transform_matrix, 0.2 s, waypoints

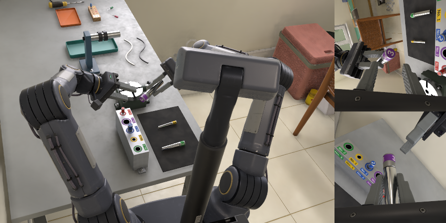R 519 -60 237, -16 84 -51, 59 50 64, 22. L 494 37 257, 7 -86 -50, 20 50 -84, 42. Camera -427 268 1120, 66 -27 -70, -30 -95 9
right matrix: -0.795 0.585 -0.158 0.519 0.201 0.500 0.843 -0.060 0.572 0.639 -0.515 0.237; gripper: 0.022
left matrix: -0.976 0.203 0.075 0.494 0.038 0.501 -0.864 0.037 -0.213 -0.841 -0.497 0.257; gripper: 0.042

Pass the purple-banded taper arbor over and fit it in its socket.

right matrix: -0.861 0.489 -0.139 0.524 0.145 0.498 0.855 -0.047 0.488 0.716 -0.500 0.258; gripper: 0.000
left matrix: -0.872 0.488 0.033 0.500 0.201 0.419 -0.885 0.034 -0.446 -0.765 -0.464 0.269
